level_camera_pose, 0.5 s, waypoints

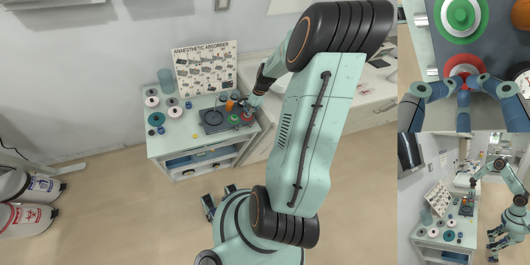R 292 601 503, 0 100 -1, 31 1 95, 7, tips 0 -10 146, 10 6 146, -11 6 146. Base. Head -20 59. Camera 681, 0 86 52, 100 0 0
R573650376500600499531501595007t500500500i500500500m500500500 B500500500 E500500

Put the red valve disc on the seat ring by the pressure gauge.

R573650376500600500531500595015t500496500i504502500m496503500
